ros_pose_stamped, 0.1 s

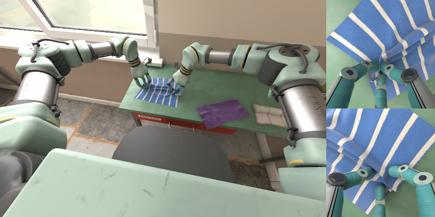R 552 21 758, 0 24 -97, -1 -97 -24, 32, tips 0 -23 146, 22 12 146, -22 12 146. L 559 200 763, -1 -25 -97, -1 -97 25, 2, tips 0 8 148, 10 -5 147, -8 -3 147. Base. Head 10 56. Camera 96 14 1243, 55 10 -83, 17 -98 0
right_pose: {position: {x: 0.5522, y: 0.0210, z: 0.7579}, orientation: {x: -0.993, y: 0.006, z: -0.001, w: 0.120}}
right_gripper: {position: 0.0324}
right_thumb: {thumb_x: 0.0000, thumb_y: -0.0227, thumb_z: 0.1465}
right_index: {index_x: 0.0220, index_y: 0.0117, index_z: 0.1464}
right_middle: {middle_x: -0.0221, middle_y: 0.0117, middle_z: 0.1464}
left_pose: {position: {x: 0.5585, y: 0.2004, z: 0.7632}, orientation: {x: 0.992, y: -0.006, z: -0.003, w: 0.124}}
left_gripper: {position: 0.0018}
left_thumb: {thumb_x: 0.0000, thumb_y: 0.0076, thumb_z: 0.1482}
left_index: {index_x: 0.0096, index_y: -0.0049, index_z: 0.1466}
left_middle: {middle_x: -0.0078, middle_y: -0.0031, middle_z: 0.1468}
base: {forward: 0.0000, left: 0.0000, turn_left: 0.000}
head: {pan: 0.175, tilt: 0.978}

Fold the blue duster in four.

right_pose: {position: {x: 0.5519, y: 0.0185, z: 0.7555}, orientation: {x: -0.993, y: 0.006, z: 0.000, w: 0.119}}
right_gripper: {position: 0.0247}
right_thumb: {thumb_x: 0.0000, thumb_y: -0.0177, thumb_z: 0.1465}
right_index: {index_x: 0.0188, index_y: 0.0103, index_z: 0.1463}
right_middle: {middle_x: -0.0181, middle_y: 0.0107, middle_z: 0.1464}
left_pose: {position: {x: 0.5590, y: 0.1991, z: 0.7636}, orientation: {x: 0.992, y: -0.006, z: -0.003, w: 0.124}}
left_gripper: {position: 0.0441}
left_thumb: {thumb_x: 0.0000, thumb_y: -0.0262, thumb_z: 0.1234}
left_index: {index_x: -0.0269, index_y: 0.0157, index_z: 0.1130}
left_middle: {middle_x: 0.0293, middle_y: 0.0170, middle_z: 0.1112}
base: {forward: 0.0000, left: 0.0001, turn_left: 0.000}
